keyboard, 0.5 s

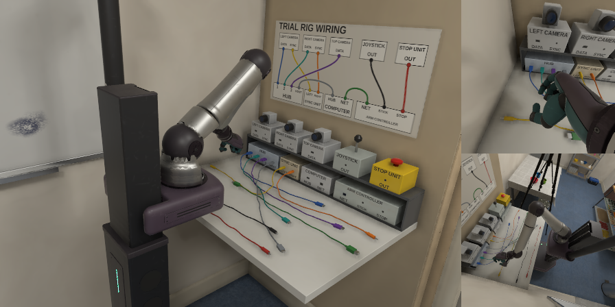R 11 577 1513, -23 86 45, 89 0 45, 12, tips 17 27 107, 18 66 108, 6 44 74, -10 40 66, -21 39 60. Base. Camera 683, 1 36 93, 100 -4 0

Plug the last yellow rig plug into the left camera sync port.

> a34 f49 w11 q13 x1
